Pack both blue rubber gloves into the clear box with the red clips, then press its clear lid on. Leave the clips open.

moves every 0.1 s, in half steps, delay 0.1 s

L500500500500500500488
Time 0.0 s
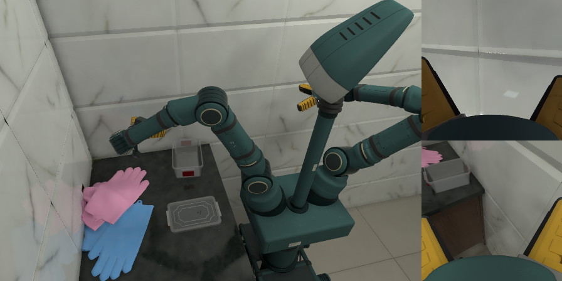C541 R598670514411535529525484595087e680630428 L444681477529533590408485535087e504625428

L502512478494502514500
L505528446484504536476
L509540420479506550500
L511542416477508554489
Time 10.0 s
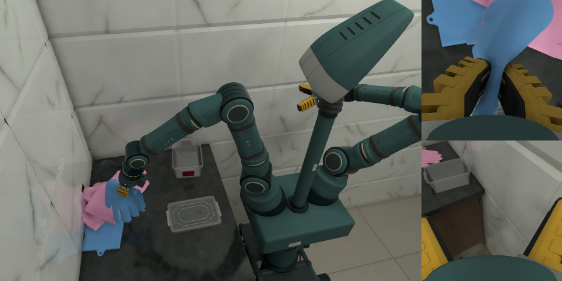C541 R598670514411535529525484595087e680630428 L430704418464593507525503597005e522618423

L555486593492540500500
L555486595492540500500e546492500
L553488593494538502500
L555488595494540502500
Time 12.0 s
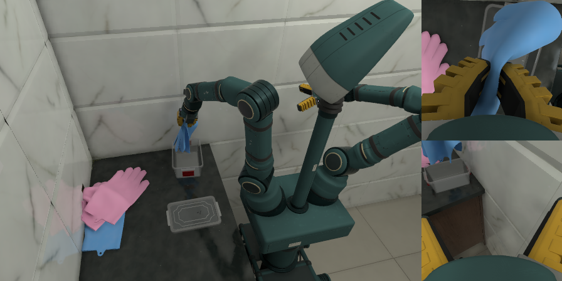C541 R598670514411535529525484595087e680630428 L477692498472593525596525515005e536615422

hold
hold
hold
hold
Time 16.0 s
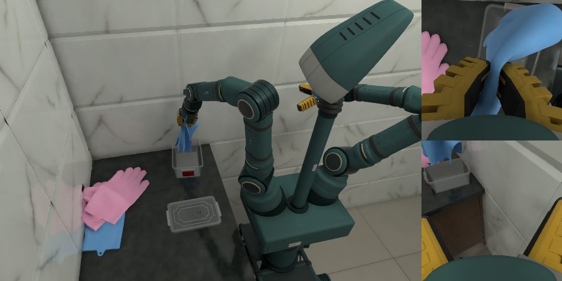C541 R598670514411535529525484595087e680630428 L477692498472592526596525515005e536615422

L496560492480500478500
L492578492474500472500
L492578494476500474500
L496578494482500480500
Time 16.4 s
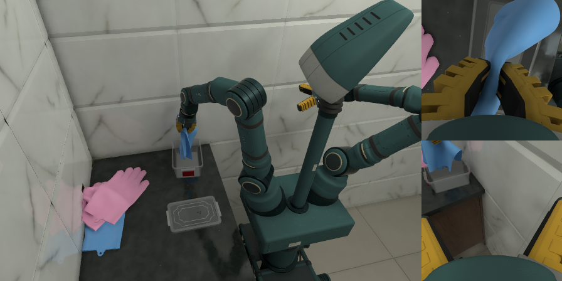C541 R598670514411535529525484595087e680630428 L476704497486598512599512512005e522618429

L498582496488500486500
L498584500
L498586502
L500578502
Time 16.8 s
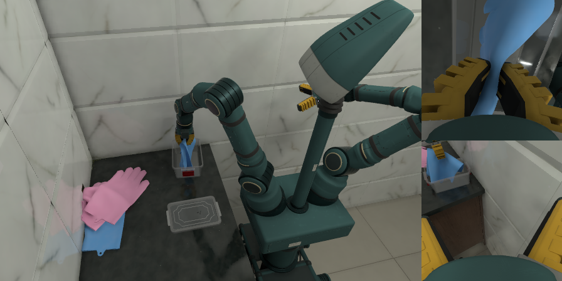C541 R598670514411535529525484595087e680630428 L475722496495600505599505511005e509622436

L502574502
L502568502
L500560502500500500537
L500546500
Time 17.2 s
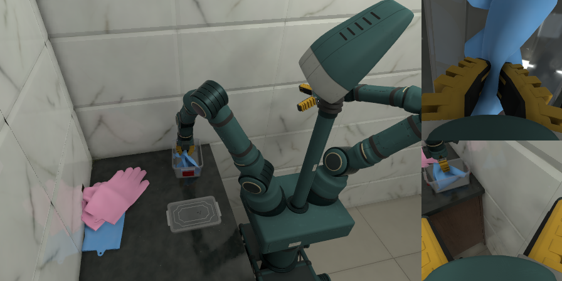C541 R598670514411535529525484595087e680630428 L475737497495600505599505511005e499628441

L500534498
L500518500
hold
hold
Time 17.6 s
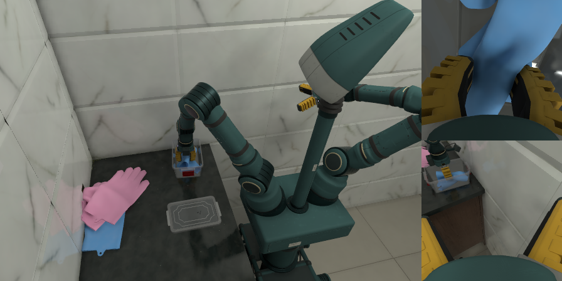C541 R598670514411535529525484595087e680630428 L475743496495600505599505511042e496630443

hold
hold
hold
hold
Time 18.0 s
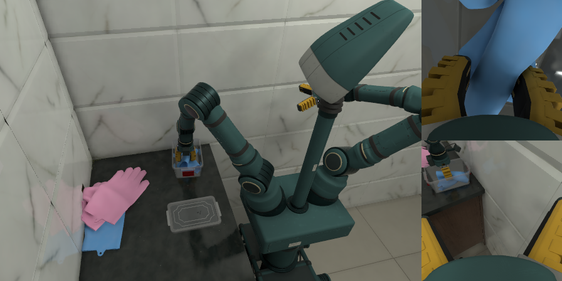C541 R598670514411535529525484595087e680630428 L475743497495600505599505512042e496630443

hold
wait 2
L500458500
L498418498
L494398486500498502500
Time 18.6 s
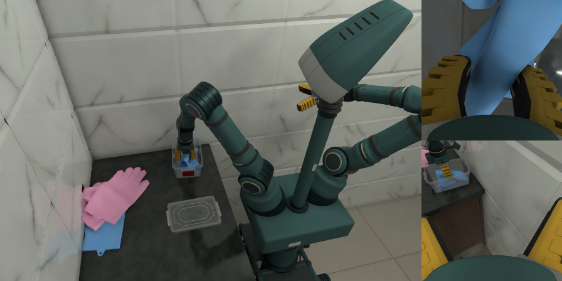C541 R598670514411535529525484595087e680630428 L475738497495600505599505512042e498629442

L488412470500492502509
L469442444502474504500
L455474418502458506518
L449496405502452508500
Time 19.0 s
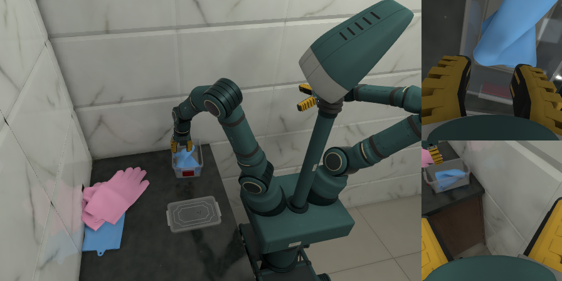C541 R598670514411535529525484595087e680630428 L471722488491599505597507524049e512621433

L449504401502454508500
L447506401502454508500
L449506403504454510500
L449506401504454510500
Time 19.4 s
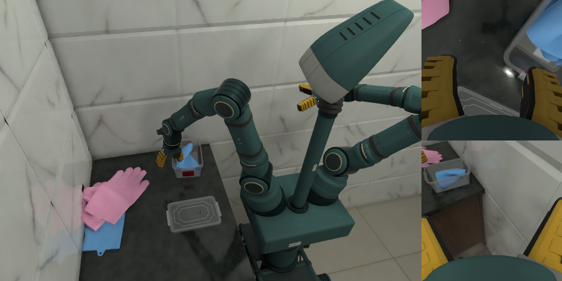C541 R598670514411535529525484595087e680630428 L460723468484599503583511555062e518619429

L449506401506454510500
L447506401506454510500
L447508401508456510500
L449506403508456510500
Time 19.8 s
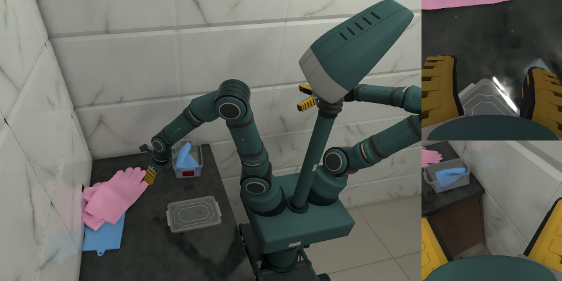C541 R598670514411535529525484595087e680630428 L449724447477597501560513579062e519619427

L447506403508456510500
L447506401510456512500
L447506401510456512500
L449506401512456512500
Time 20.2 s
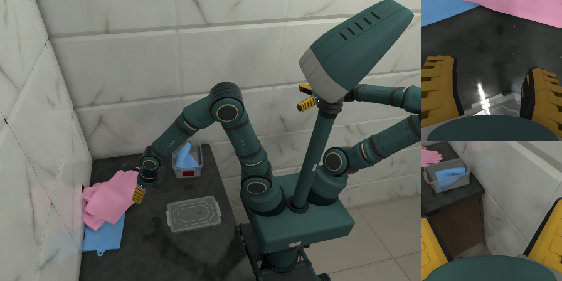C541 R598670514411535529525484595087e680630428 L437726424468595499527509596062e513621426

L449506403512456512500
L449506403512458512500
L451506406512460510500
L469504440508474508500
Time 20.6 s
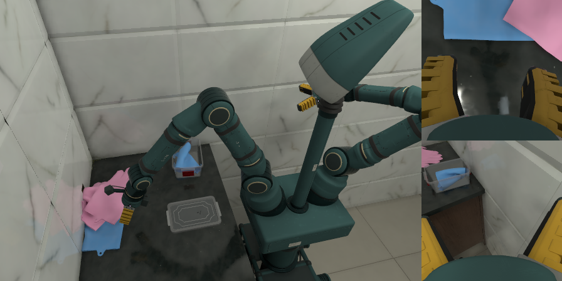C541 R598670514411534529525484595087e680630428 L427727406462593498500502600062e507624425

L488500478
hold
hold
hold
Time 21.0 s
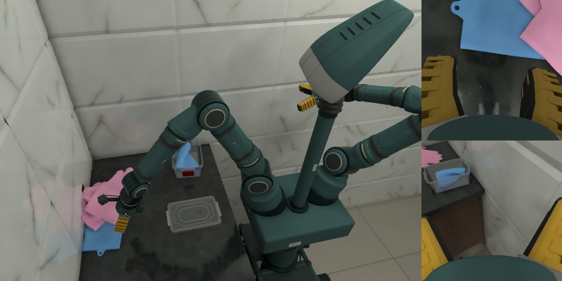C541 R598670514411534529525484595087e680630428 L425727401460592497492500600062e503626425

hold
hold
L500500502
L500502502
hold
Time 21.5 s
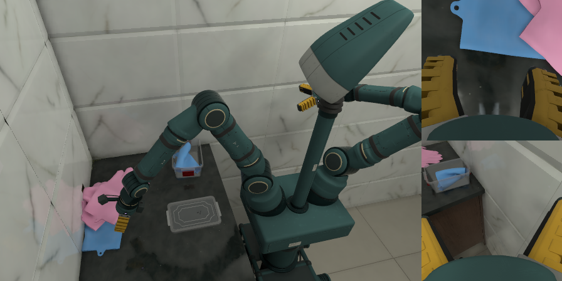C541 R598670514411535529525484595087e680630428 L425727401460592497492500600062e503626425

hold
hold
L468526496e466520492
L438552493
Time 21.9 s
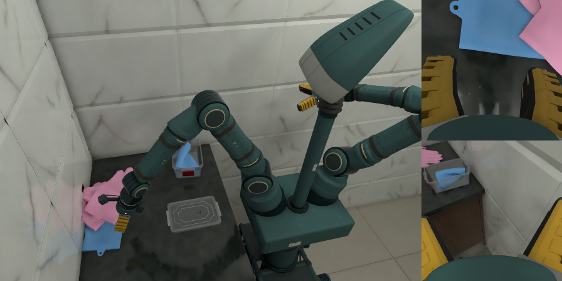C541 R599670514411534529525484595087e680630428 L423728401460592497492500600062e501627424

L422568489
L422566495
L436562495
L450560497
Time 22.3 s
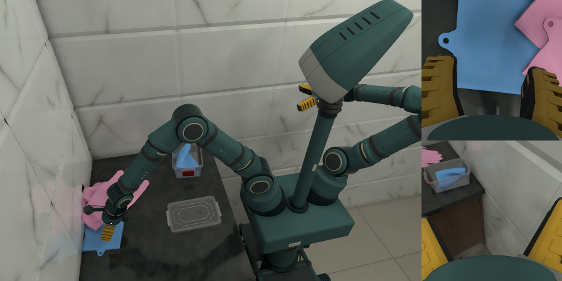C541 R598670514411535529525484595087e680630428 L409741400461592497492500600062e488636423

L466556496
L482550498
L494528500
hold
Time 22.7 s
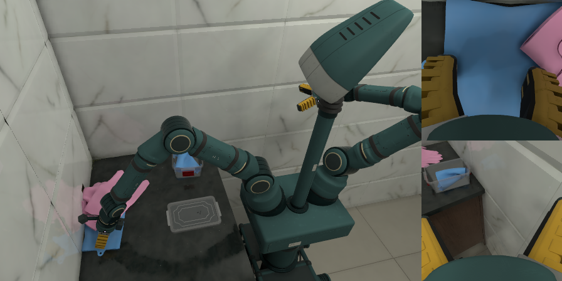C541 R598670514411535529525484595087e680630428 L403752399461592497492500600062e479646421

L500504500500500500490
L498504498500500500490
L500502500500500500490
hold
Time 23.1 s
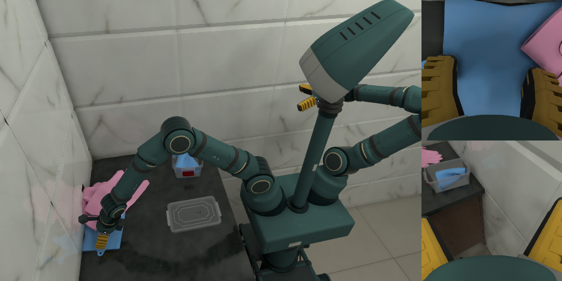C541 R598670514411534529525484595087e680630428 L403752399460592497492500600062e478647421

hold
hold
hold
hold
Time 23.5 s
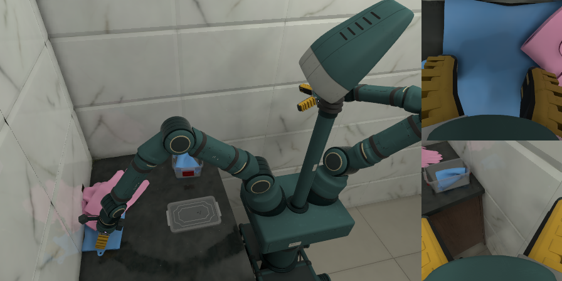C541 R598670514411534529525484595087e680630428 L403751399460592497492500600055e478647421

L500506500500500498490
L500504498500500498490
L500504498500500500490
L500506500500500500490
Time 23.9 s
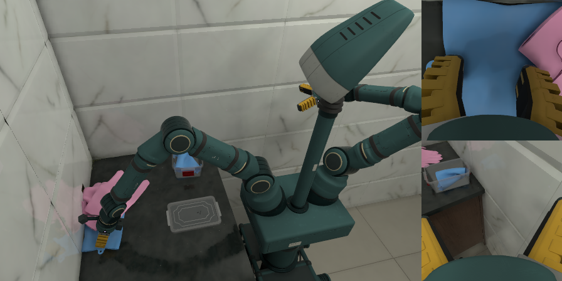C541 R598670514411534529525484595087e680630428 L403751399460592497492500600048e478647421

L500506500500500500490
L500506500500500500490
L500506500500500500490
L500506500500500498490
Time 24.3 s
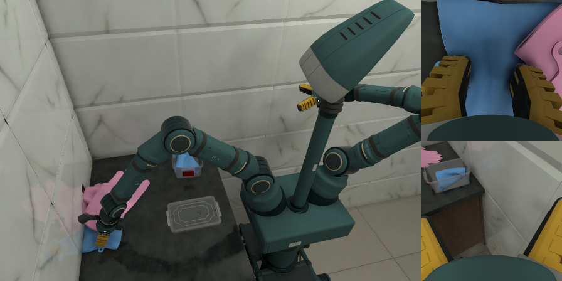C541 R598670514411534529525484595087e680630428 L403751399460592497492500600037e478647421

L500508500500500498490
L500508500500500500490
L500506500500500500490
L500506500500500500490
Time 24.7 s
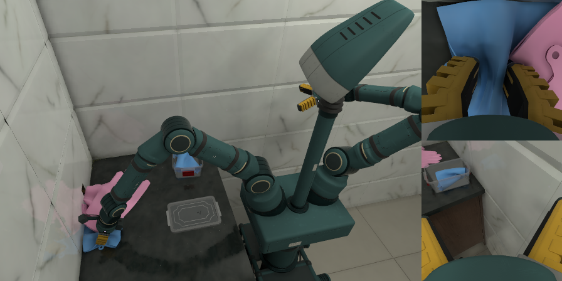C541 R599670514411534529525484595087e680630428 L403751399460592497492500600020e478647421

L500506498500500500491
L500506500502500500491
L500506498500500498495
L500506498500500498495
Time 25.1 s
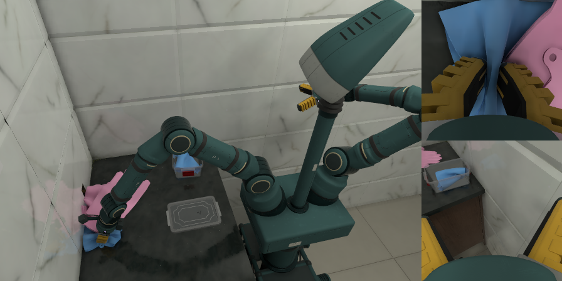C541 R598670514411534529525484595087e680630428 L403751399460592497492500600008e478647421

hold
hold
hold
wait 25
L496462514
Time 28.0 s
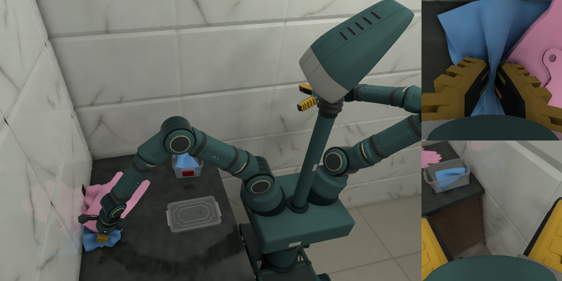C541 R598670514411534529525484595087e680630428 L403751399461592497492500600006e478647421

L492420528
L490392538
L492390540
L490396544
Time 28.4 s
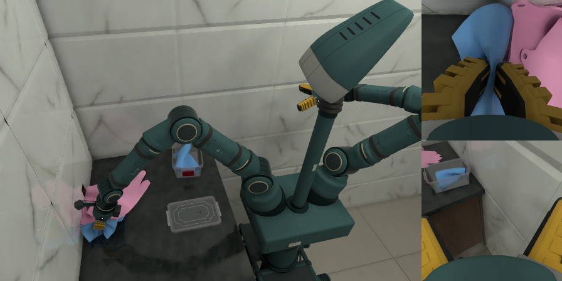C541 R598670514411534529525484595087e680630428 L402735405461592497492500600005e483640426

L491398550
L493400556
L493402556
L495404558
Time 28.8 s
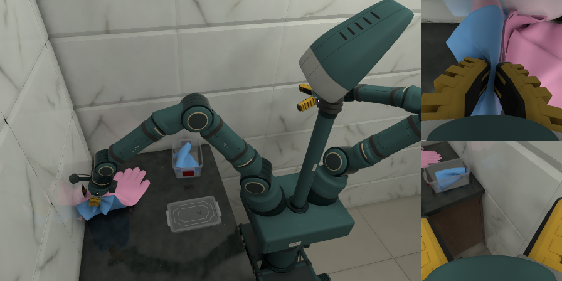C541 R598670514411535529525484595087e680630428 L400714416461592497492500600005e492632430

L497404558
L503402558
L507402554
L515402556
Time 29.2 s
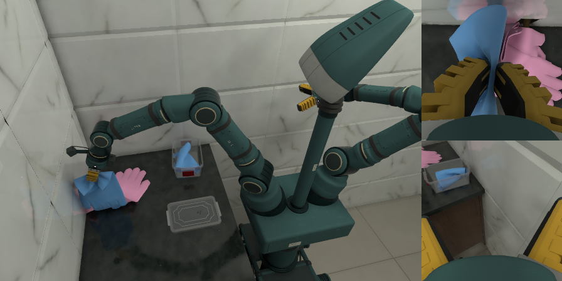C541 R598670514411535529525484595087e680630428 L400694427461592497492500600005e499627431

L523410556500502500500
L535430556498512500500
L545454554494524498500
L553474553492532496500
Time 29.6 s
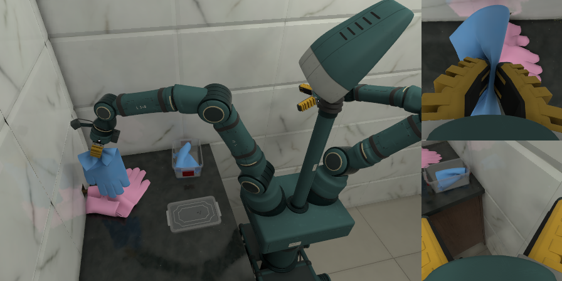C541 R598670514411535529525484595087e680630428 L405677439460592498497501600005e507623429

L559486555492536496500
L565494553494538496500
L567494553494540498500
L567494553494538498500
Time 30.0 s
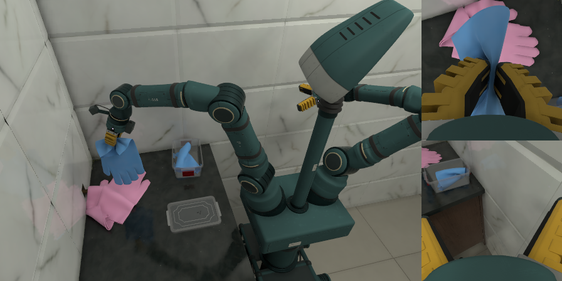C541 R598670514411535529525484595087e680630428 L419674451463593504526507596005e518619423

L569494555492538498500
L567494553492538498500e536492484
L567494555494540500500
L567496555494540500500
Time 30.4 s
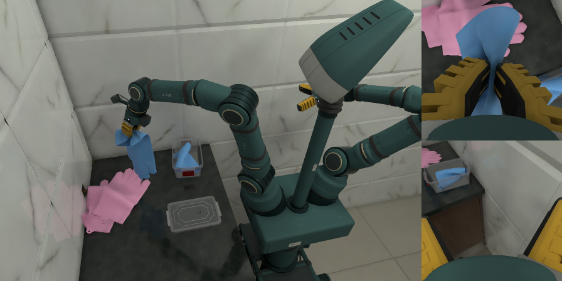C541 R598670514411535529525484595087e680630428 L434673463465593509552512585005e525618419

L567494553494538500500
L567494553494538500500
L567494553494538502500
L567496553494538502500
